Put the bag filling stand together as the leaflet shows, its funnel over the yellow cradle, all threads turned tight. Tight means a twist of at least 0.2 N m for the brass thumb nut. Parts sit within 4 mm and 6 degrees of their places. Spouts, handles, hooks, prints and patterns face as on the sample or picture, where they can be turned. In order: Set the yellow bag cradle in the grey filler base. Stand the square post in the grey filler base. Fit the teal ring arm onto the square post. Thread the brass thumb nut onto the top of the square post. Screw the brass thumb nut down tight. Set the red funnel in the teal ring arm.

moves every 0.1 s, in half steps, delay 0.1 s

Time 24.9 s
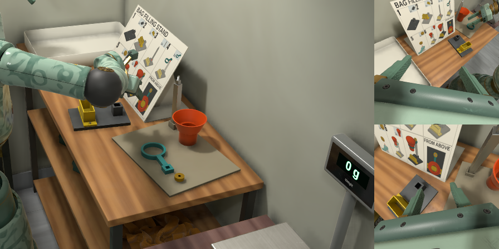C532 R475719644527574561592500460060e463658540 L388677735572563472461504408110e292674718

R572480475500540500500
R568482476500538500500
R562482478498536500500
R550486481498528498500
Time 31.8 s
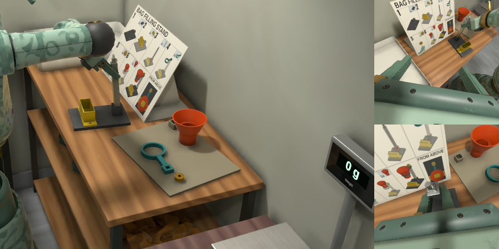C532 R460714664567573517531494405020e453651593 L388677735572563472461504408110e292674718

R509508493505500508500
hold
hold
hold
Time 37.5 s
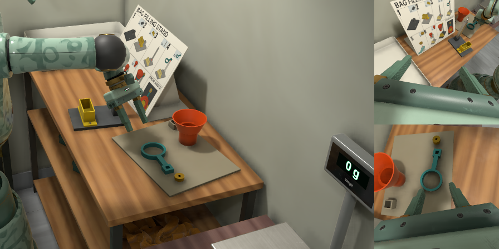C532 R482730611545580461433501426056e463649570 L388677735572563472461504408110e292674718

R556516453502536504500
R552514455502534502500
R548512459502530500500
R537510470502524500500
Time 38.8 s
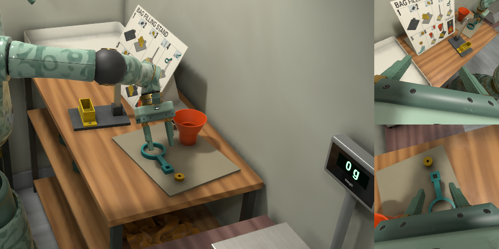C532 R500737595525582448411499455056e464657563 L388677735572563472461504408110e292674718

R524546454
R517532466500500500500
R510518479
R505508489
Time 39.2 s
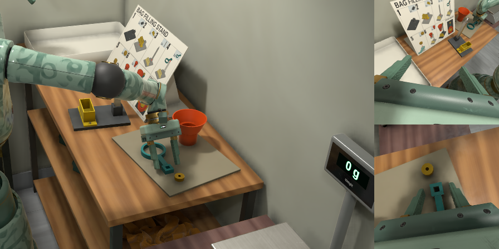C532 R505747586525582448411498454056e463664559 L388677735572563472461504408110e292674718

hold
hold
R500500500500500500460
R500500500500500500460
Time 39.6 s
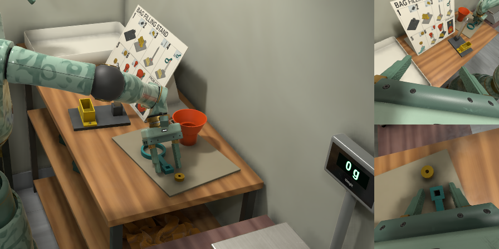C532 R506748584525582448411498454056e463664558 L388677735572563472461504408110e292674718

R498500500500500500460
R498498500500500500490
R500498498500500500490
R500498498500500500490
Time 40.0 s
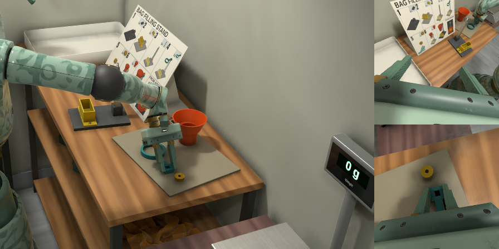C532 R506748584525582448411498454028e463665558 L388677735572563472461504408110e292674718

hold
hold
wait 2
R500476502
R496452504502498500500
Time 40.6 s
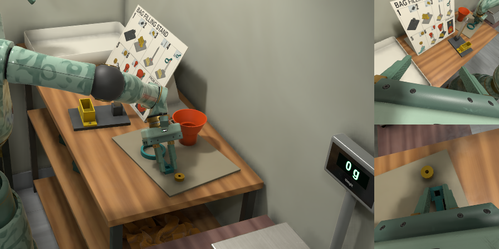C532 R506748584525582448411498454028e463664558 L388677735572563472461504408110e292674718

R486434519502490502500
R473428537504480502500
R461436554506470503500
R452450565506466503500
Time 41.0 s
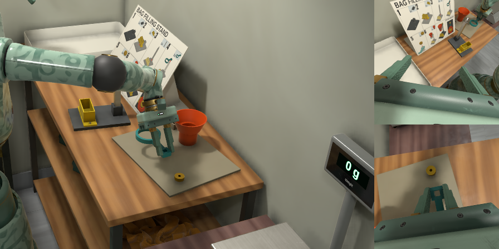C532 R502734590530583453417499445028e464656555 L388677735572563472461504408110e292674718

R448458569506462503500
R448460573508462503500
R448460571509462505500
R448460571509462505500
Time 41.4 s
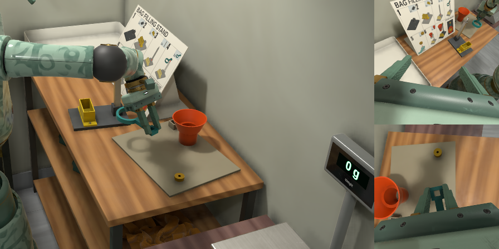C532 R492726604539586467434501425028e465650555 L388677735572563472461504408110e292674718

R448458573508460503500
R448458573508460503500
R448460571508462503500
R446458571509462505500
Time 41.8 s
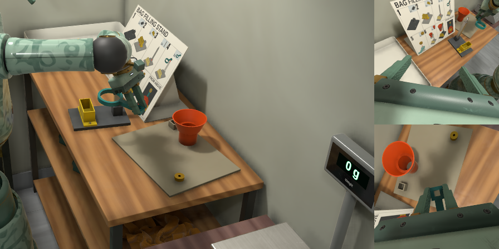C532 R481717619544588484458504409028e464645559 L388677735572563472461504408110e292674718

R446458571509462505500
R445458573508460503500
R446460571508462503500
R446460571508462503500
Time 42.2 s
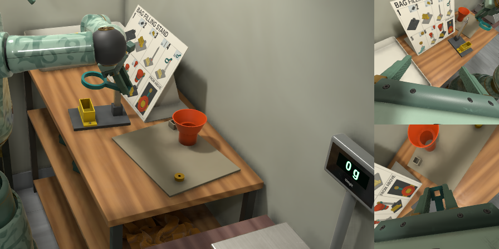C532 R470708634544590501485509402028e464643564 L388677735572563472461504408110e292674718

R444458571511462505500
R442458572511460505500
R446460567508462503500
R452462563508466503500
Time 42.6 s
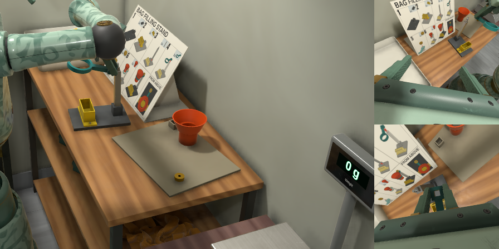C532 R458700649538591518512515402028e462641570 L388677735572563472461504408110e292674718

R460470550506472501500
R473478535504480502500
R486488517
hold
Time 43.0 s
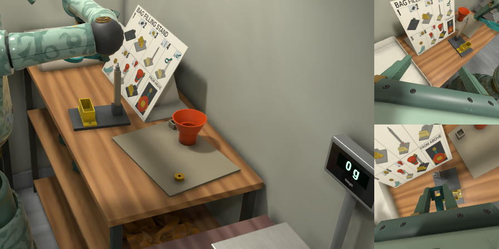C532 R451694658533590528529518406028e461641576 L388677735572563472461504408110e292674718

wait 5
R500500498
hold
hold
hold
R517502507
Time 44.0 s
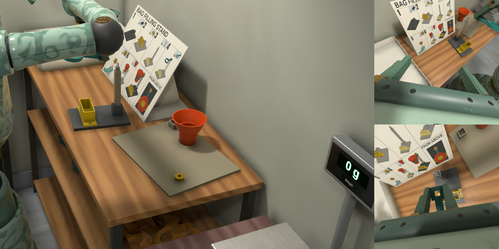C532 R451695659533590528529518406028e461641576 L388677735572563472461504408110e292674718

R535504513502498500500
R550506518
R554508517
R539516512
